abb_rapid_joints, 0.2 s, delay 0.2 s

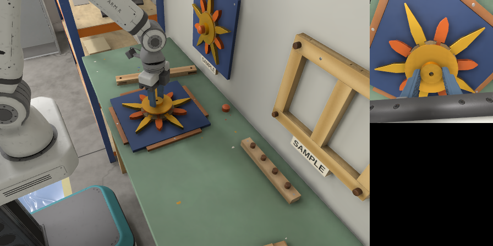R joints 11 16 124 0 41 -134, 467 -82 63, -1 0 -100, 84 55 -1, 39. Torso joints 449. Camera 192 -730 639, 36 61 -70, 86 -51 0
MoveAbsJ [11.3,15.7,123.8,-0.3,40.9,-134.2], vmax, fine, tool0;
g_MoveTo 39.5;
Set_torso [448.8];

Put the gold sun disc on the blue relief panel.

MoveAbsJ [11.3,17.3,124.6,-0.3,38.5,-134.1], vmax, fine, tool0;
g_MoveTo 29.5;
